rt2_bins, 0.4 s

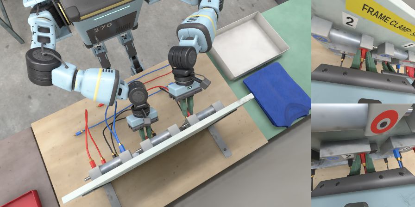R 687 -111 1070, 68 -19 -71, 0 -97 26, 15. L 683 65 1173, 68 -16 -72, -1 -98 20, 15. Base. Camera 782 -145 1853, -26 17 -95, 47 88 3

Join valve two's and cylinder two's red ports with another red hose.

0 128 128 129 128 129 127 185 128 128 128 128 128 128 255 128 128 128
